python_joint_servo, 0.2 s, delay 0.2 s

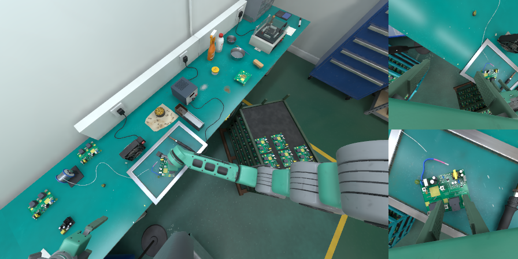R joints -25 -5 1 94 160 86 -40, 412 -20 798, 25 20 -95, 64 -77 0, 41. L joints 19 -38 67 84 134 137 -48, 384 345 1013, 13 -6 -99, 35 -93 10, 104. Torso joints 405. Base. Camera 237 -42 1601, 24 -27 -93, -75 -66 0
right.servo_j([-0.441, -0.090, 0.025, 1.642, 2.791, 1.496, -0.695])
right.gripper.move(0.041)
left.servo_j([0.336, -0.662, 1.172, 1.471, 2.346, 2.387, -0.838])
left.gripper.move(0.104)
torso.move(0.405)
base.move(0.000, 0.000, 0.000)

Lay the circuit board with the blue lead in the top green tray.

right.servo_j([-0.440, -0.078, 0.014, 1.615, 2.807, 1.463, -0.696])
